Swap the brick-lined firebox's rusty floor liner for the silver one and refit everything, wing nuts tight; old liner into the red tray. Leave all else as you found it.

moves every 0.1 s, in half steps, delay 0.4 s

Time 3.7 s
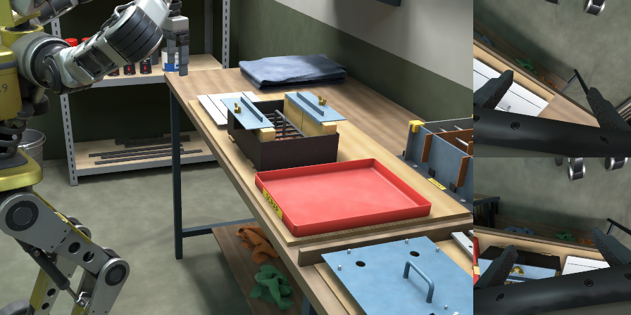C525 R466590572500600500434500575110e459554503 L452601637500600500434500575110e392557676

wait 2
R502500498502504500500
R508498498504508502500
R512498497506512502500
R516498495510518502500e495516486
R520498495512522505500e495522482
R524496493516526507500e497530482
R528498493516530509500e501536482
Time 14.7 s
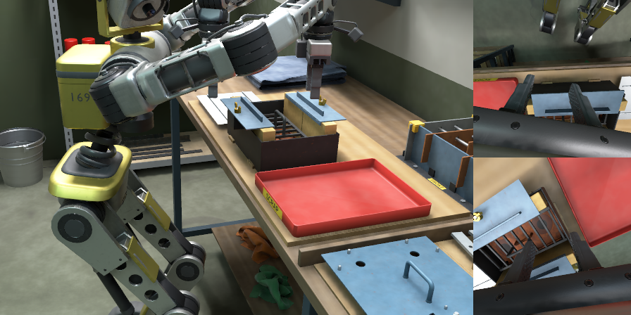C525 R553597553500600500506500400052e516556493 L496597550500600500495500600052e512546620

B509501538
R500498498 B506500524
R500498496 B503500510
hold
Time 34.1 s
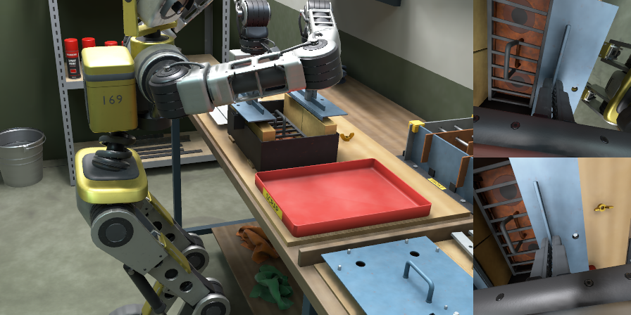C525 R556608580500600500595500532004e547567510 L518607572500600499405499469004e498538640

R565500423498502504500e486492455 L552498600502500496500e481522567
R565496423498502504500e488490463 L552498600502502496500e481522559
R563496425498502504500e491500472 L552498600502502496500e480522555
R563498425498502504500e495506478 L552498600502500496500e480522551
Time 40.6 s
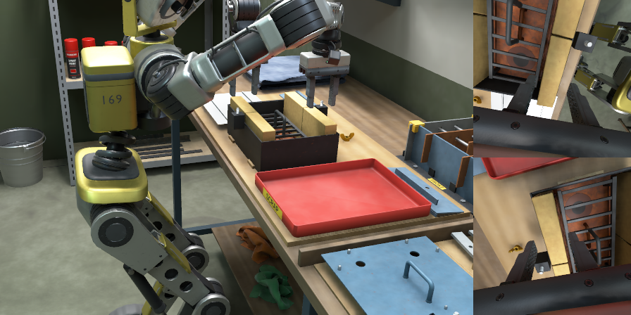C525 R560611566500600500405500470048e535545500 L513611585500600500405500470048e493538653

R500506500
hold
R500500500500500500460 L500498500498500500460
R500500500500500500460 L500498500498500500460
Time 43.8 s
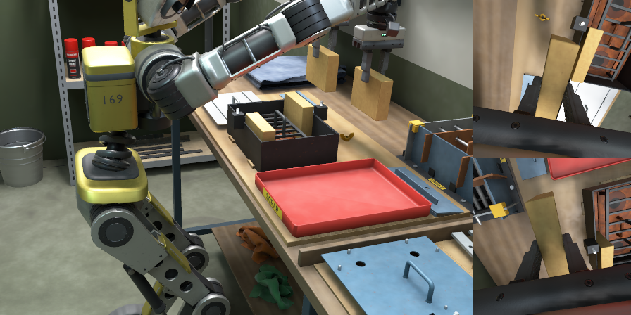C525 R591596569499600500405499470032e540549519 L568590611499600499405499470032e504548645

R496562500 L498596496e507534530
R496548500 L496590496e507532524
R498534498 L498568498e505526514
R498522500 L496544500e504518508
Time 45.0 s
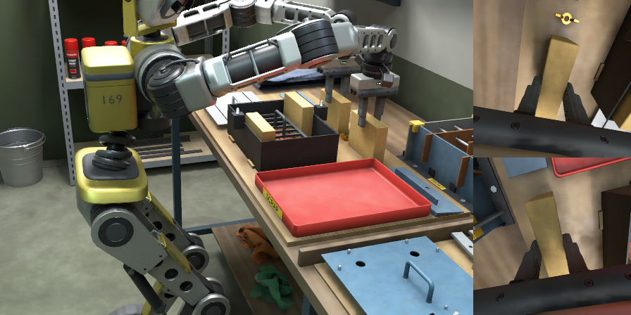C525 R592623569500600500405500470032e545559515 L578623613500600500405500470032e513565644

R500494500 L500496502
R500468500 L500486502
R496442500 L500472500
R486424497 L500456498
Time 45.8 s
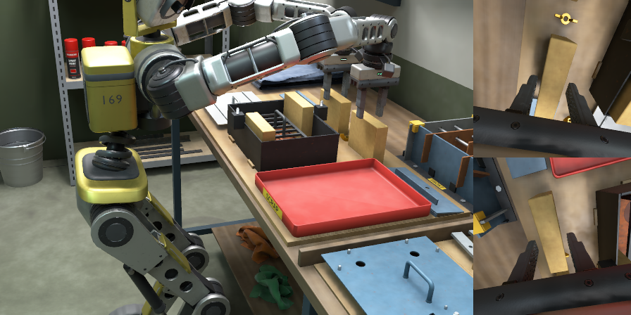C525 R591615569500600500405500470044e544557515 L578619613500600500405500470044e512564643

R387500477e463470436 L455480476
R385502477 L445492470
R385502477 L441498465
R387500477 L439500465
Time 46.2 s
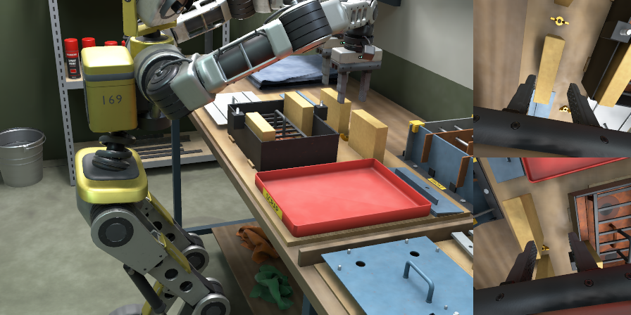C525 R573606565500600500405500470048e537547502 L574608611500600500405500470048e510558643

R387500477 L441500467
R385500477 L443500469e481476511
R393500477 L449498472
R411500482 L463498478
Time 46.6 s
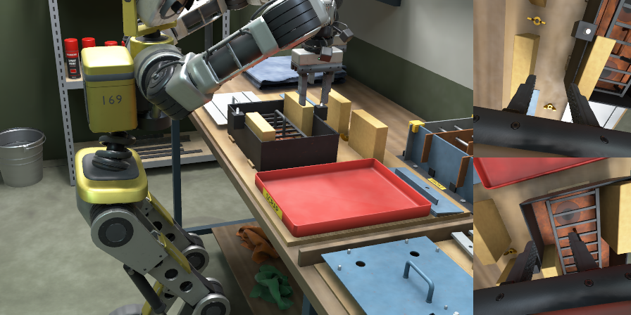C525 R552607561500600500405501470048e531544493 L564607605500600500405500470048e507554648

R437502487 L477500487
R468502493e488490495 L490502494
R490500498e494492500 L496500498
Re498498502 L500500500
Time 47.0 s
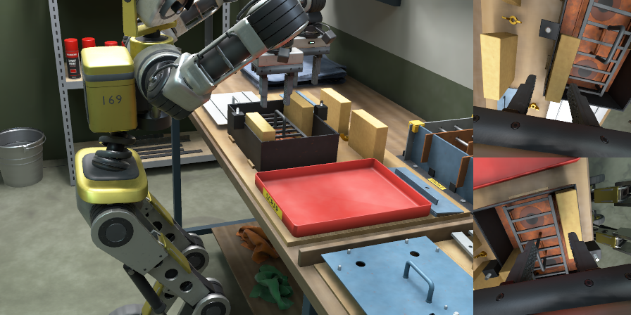C525 R529606556501600500405501470048e524541485 L552606599500600500405500470048e503549651

hold
R500504502 L502504500
R500520502 L500520498
R500540502 L500540498502500500500
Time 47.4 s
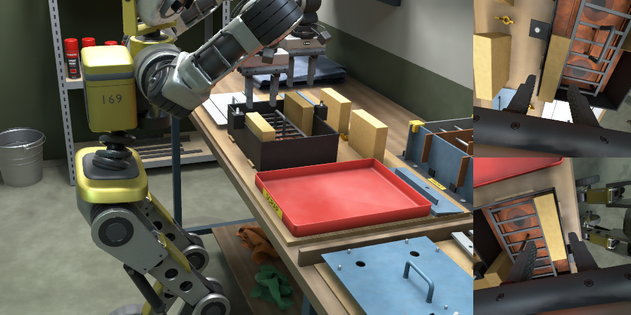C525 R522607554500600500405500470048e521539483 L550607598500600500405500470048e502548651

R500556502 L502556498
R500560500 L502560498
R500546500 L500546500
R498528500 L498528502
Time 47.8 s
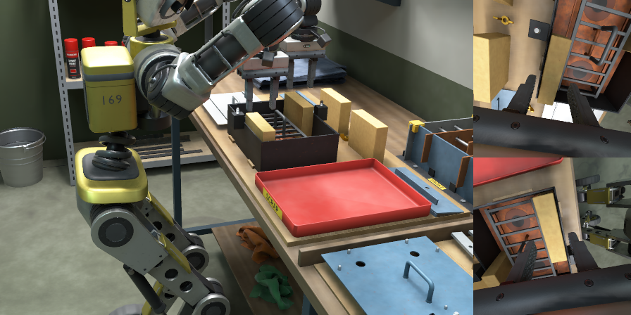C525 R522609555500600500405500470048e522540484 L550609597500600500405500470048e502549651

L500512500
L500504500
hold
R500500500500500500460 L500500500500500500460
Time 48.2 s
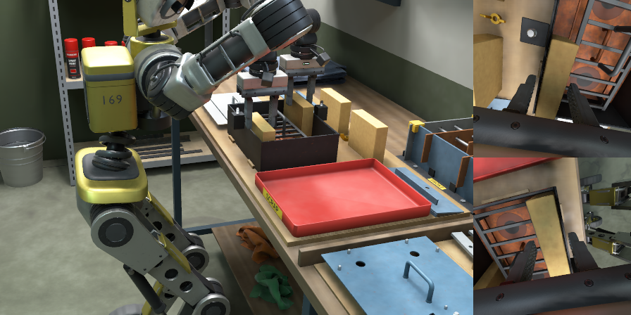C525 R522621555500600500405500470048e526542487 L551621597500600500405500470048e505554652

R500500500500500500460 L500498500500500500460
R500500500500500500463 L500498500500500500463
hold
hold
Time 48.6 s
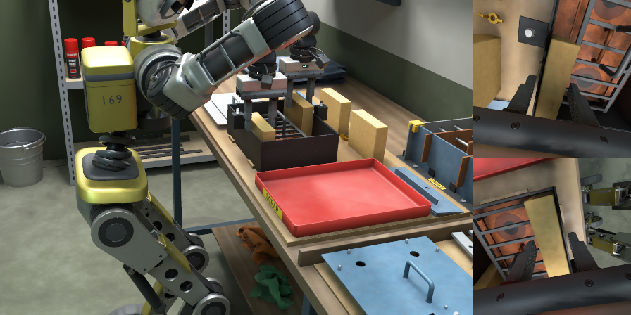C525 R522621555500600500405500470048e526542487 L550621597500600500405500470048e505554652

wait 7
R500474500 L500484500
R500446500 L500466500
R502410502 L500440500
R502386502500500498500 L500420500
R508382500 L500412498
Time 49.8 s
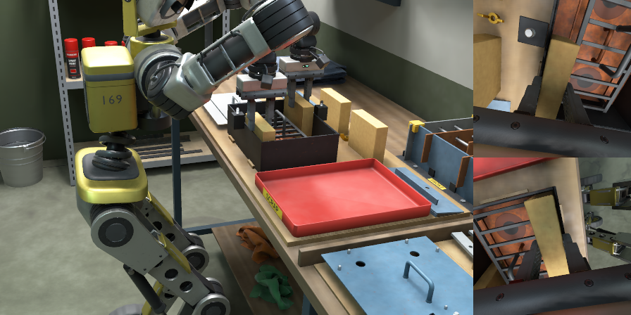C525 R522621555500600500405500470032e526542487 L551621597500600500405500470032e505554652

R520396499 L500414500e485466487
R552432498 L502418502e485468485
R586464498e512504509 L508422506e489474485
R606486503e525510519 L523440519e497488488
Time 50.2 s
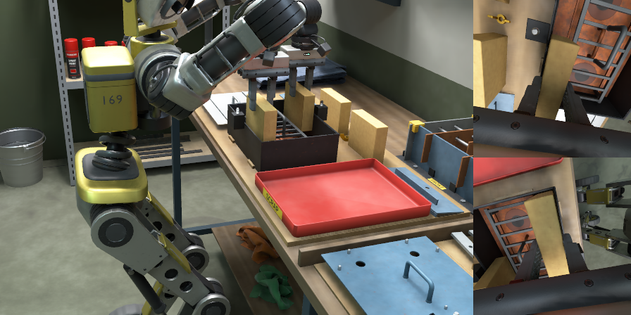C525 R523602555500600500405499470032e520538483 L551609597499600500405500470032e503549651

R612494511e533508533 L539462534e504500490
R611498525e536508548 L548486544e510512494
R609496533e537506560 L550506544e514520497
R609496535e539508566 L537532534e514524503
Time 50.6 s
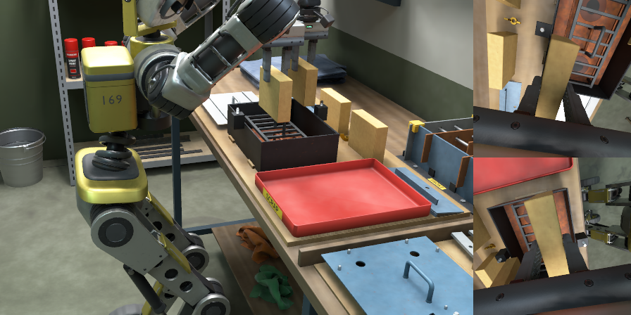C525 R533590554500600500405500470032e520538484 L551594598500600500405500470032e501545649

R605500535e539514570 L521552519e512524511
R589520530e535520560 L508566508e509526516
R567546523e530526543 L500572502e509528516
R538576512e525532517 L498574500e509528516
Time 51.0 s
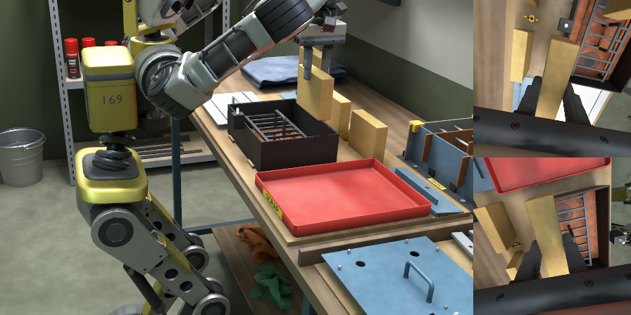C525 R557590559499600500405499470032e528540493 L561591606500600500405500470032e503547647

R512596505e522534499 L498572500e509528512
R498604502e520534493 L498560498e508524508
R496596500e518534497 L496550500e508520506
R496570500e514526499 L496532500e504514504
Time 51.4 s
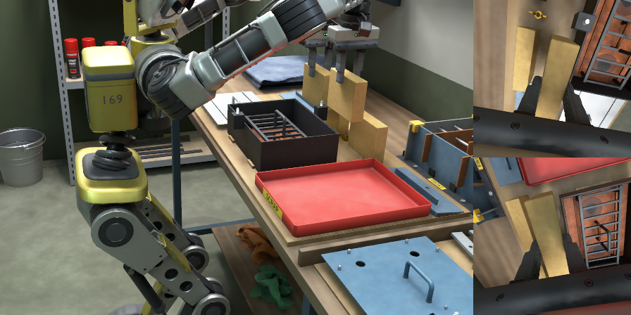C525 R576595565499600500405499470032e536545505 L564605609500600500405500470032e505553650

R496540500e508516502 L498520500e504508502
R496514502e504506502 Le502502500
R498500500e502500502
Re500500502 L498496500
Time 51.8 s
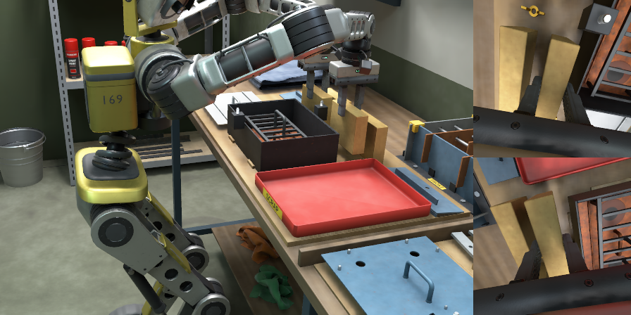C525 R578617565500600500405500470032e540552504 L564620609500600500405500470032e507558652

R498498500
R498504500500500500512 L498500500500500500512
hold
hold
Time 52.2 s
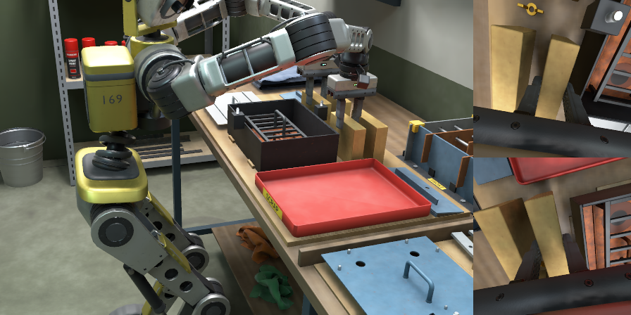C525 R578623565500600500405500470032e541554504 L564623609500600500405500470032e507560653

hold
R500500500 L500498500
R500494500 L500478500
R500488500 L500452498
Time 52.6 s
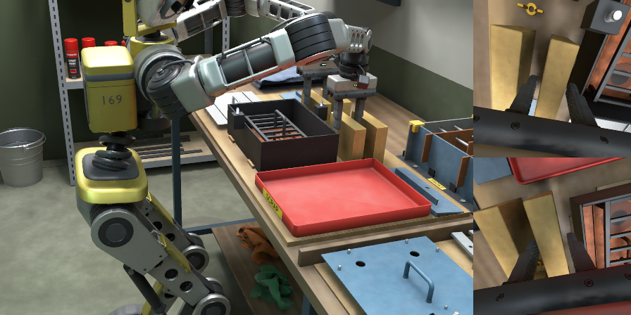C525 R577623565500600500405500470044e541555504 L564623609500600500405500470044e507560653

R500482500 L494428494
R500476500 L485422483500500500496
R500466500 L464444458e487460485
R500460500 L445474433e489466481
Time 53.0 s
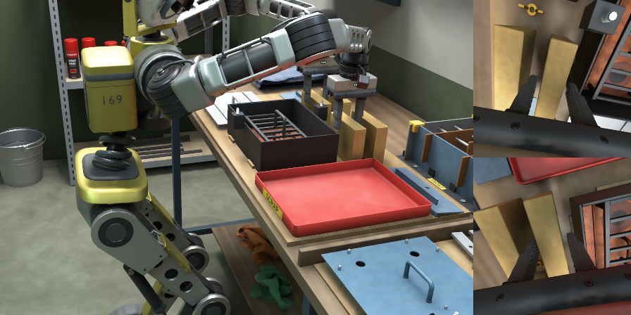C525 R577623565500600500405500470044e541555504 L564620609500600500405500470044e507559653

R500460500 L433492421e493472478
R500462500 L432498417e495478474
R500466500 L432500415e497478468
R498472500 L432502417e498480464
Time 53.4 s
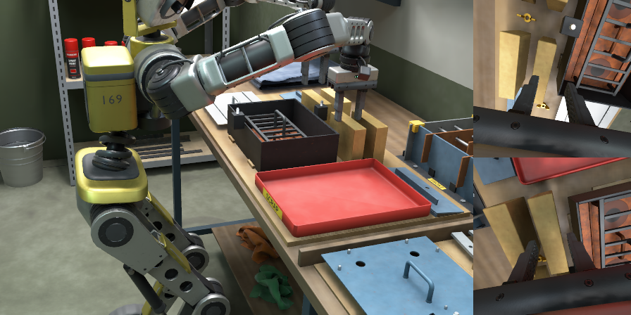C525 R577617565500600500405500470044e540553504 L559607602500600500405500470040e505552651

R500480500 L443502433
R500486500 L458502452
L479502475
R500498500
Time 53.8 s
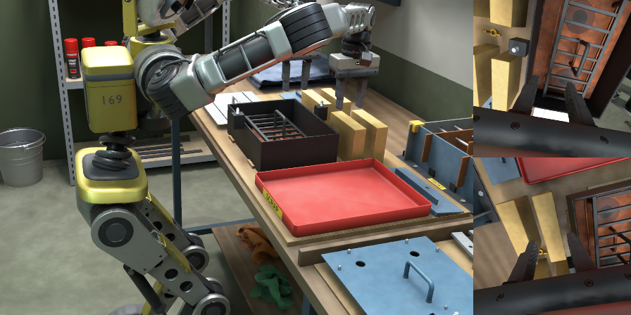C525 R577609565500600500405500470044e539550504 L544606585500600501405500470040e503547645

L500500498
L500500500
L500502500
L500518500
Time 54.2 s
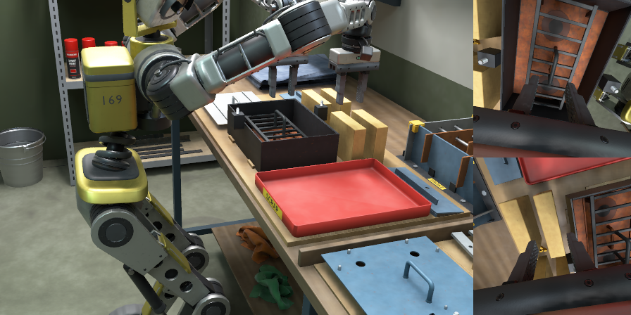C525 R577607565500600500405500470044e538549505 L537607576500600501405500470040e503544639

L500538500498500500500
L500558500
L500566500
L498554500
L500534500
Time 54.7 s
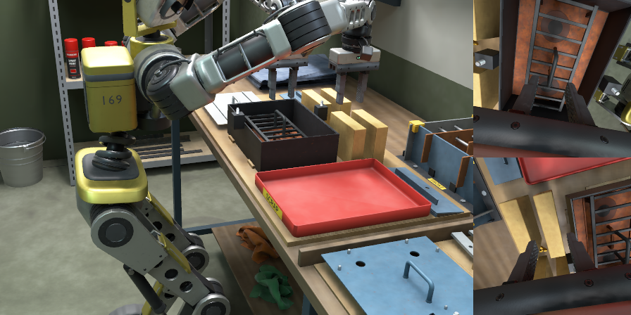C525 R577607565500600500405500470044e538549505 L536611576500600500405500470040e504546640

L500516500
hold
hold
L500498500500500500460
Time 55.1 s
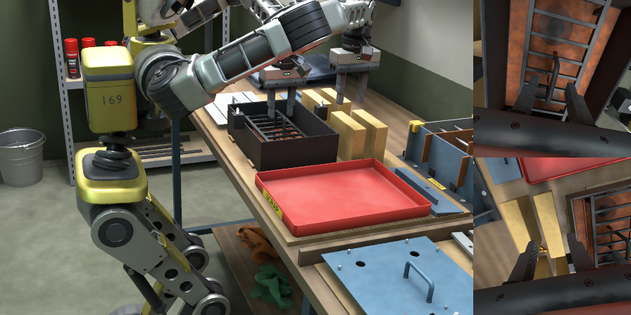C525 R577607565500600500405500470044e538549505 L536621576500600500405500470040e507550640

hold
hold
L500500500
hold
hold
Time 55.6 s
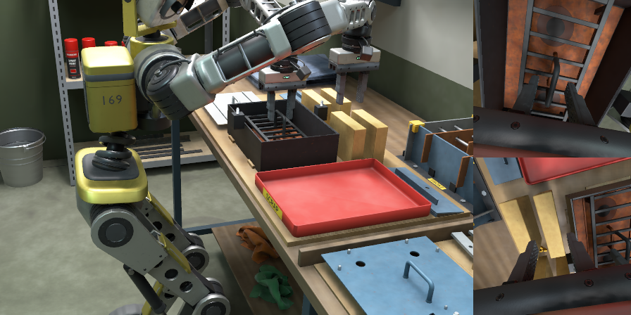C525 R577607565500600500405500470044e538549505 L536622576500600499405500470029e507551640

hold
hold
L500502500
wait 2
L500478500
L500452500
L502418500e478464501
L500394502
L502386506
R500500500 L505396518
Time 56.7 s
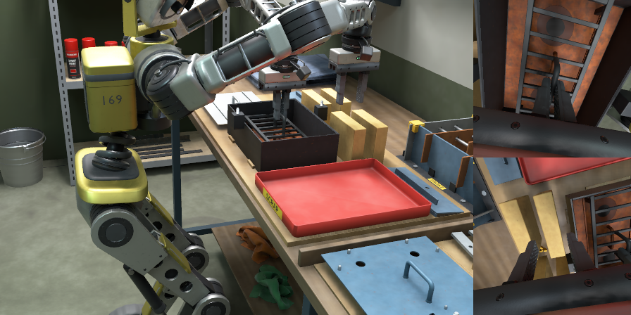C525 R577607565500600500405500470044e538549505 L536620576500600500405500470008e506549640

L514426549
L523454577
L530480595
L530492601e481510561
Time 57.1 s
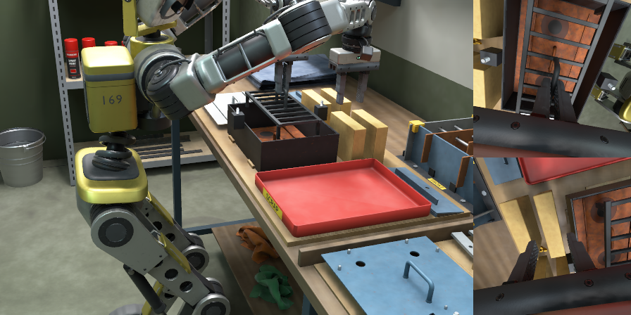C525 R577607565500600500405500470044e538549505 L537602576500600500405500470008e502543640

L529498603e479512559
L529498603e480514555
L530498601e482518549
L530496601e482518543
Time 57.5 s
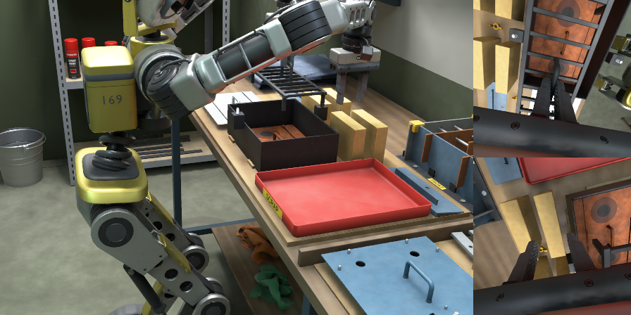C525 R577607565500600500405500470044e538549505 L541591591500600499405500470008e498542649

L530496601e484518539
L529496603e484516535
L529496603e489518530
L530498601e491516522
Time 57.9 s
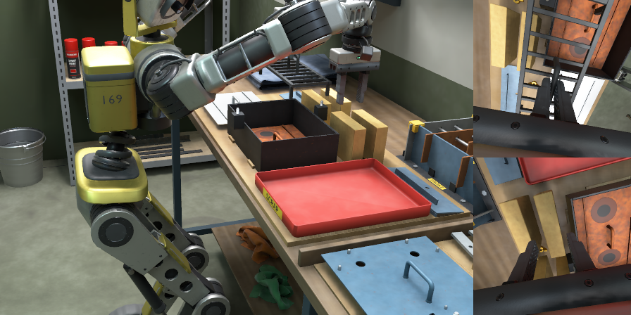C525 R577607565500600500405500470044e538549505 L547592613500600499405500470008e494545661

L530500601
L528504597
L524530585
L519558567
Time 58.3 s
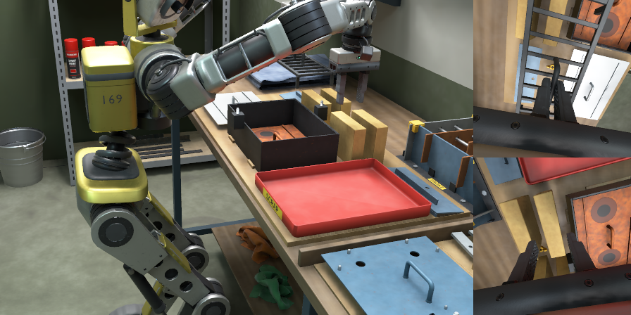C525 R577607565500600500405500470044e538549505 L554591635500600499405500470008e491549669

L510584538
L503596514
L500598500
L500588498e501530512
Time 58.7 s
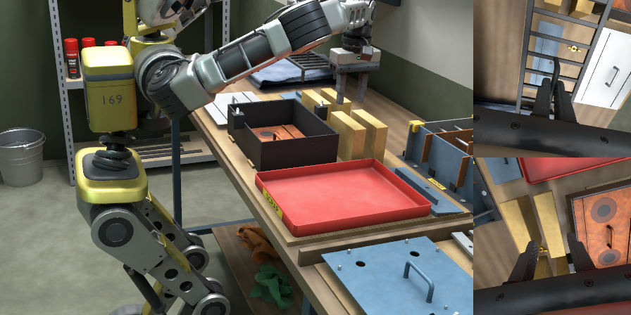C525 R577607565500600500405500470044e538549505 L560597657500600499405500470008e491556674

L500562498e502520506
L498538498e502512504
L498514498
hold
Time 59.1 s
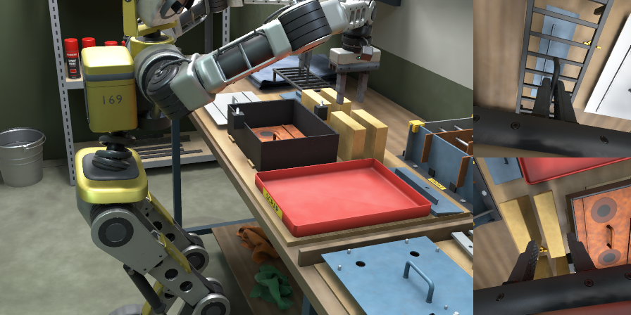C525 R577607565500600500405500470044e538549505 L561615661500600500405500470008e491563678

hold
hold
L498506498500500502533
hold
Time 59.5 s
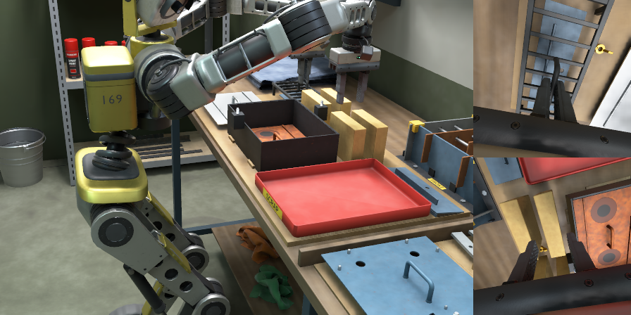C525 R577606565500600500405500470044e538549505 L561624661500600499405500470008e491566679

hold
hold
R498500500 L500498500
R486500503 L500480502
